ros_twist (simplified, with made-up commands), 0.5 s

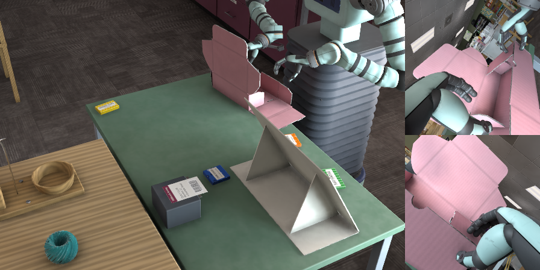R 383 -100 871, 57 18 -80, 80 6 59, 35, tips 12 19 104, 18 63 105, 4 69 105. L 352 134 927, 41 -21 -89, -64 63 -45, 45, tips 13 -11 105, 18 -68 105, 3 -68 105. Base. Camera 1421 1504 1901, -37 -71 -59, -88 47 0

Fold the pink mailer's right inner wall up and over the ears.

right_twist: {linear: {x: -0.001, y: 0.000, z: 0.000}, angular: {x: 0.00, y: 0.00, z: 0.00}}
right_gripper: {position: 0.031}
right_thumb: {thumb_x: 0.000, thumb_y: -0.002, thumb_z: 0.000}
right_index: {index_x: 0.001, index_y: 0.004, index_z: 0.001}
right_middle: {middle_x: -0.002, middle_y: 0.001, middle_z: 0.000}
left_twist: {linear: {x: -0.049, y: 0.004, z: -0.019}, angular: {x: -0.32, y: -0.07, z: 0.14}}
left_gripper: {position: 0.045}
left_thumb: {thumb_x: 0.000, thumb_y: 0.000, thumb_z: 0.000}
left_index: {index_x: 0.000, index_y: 0.000, index_z: 0.000}
left_middle: {middle_x: 0.000, middle_y: 0.000, middle_z: 0.000}
cmd_vel: {linear: {x: 0.000, y: 0.000}, angular: {z: 0.000}}
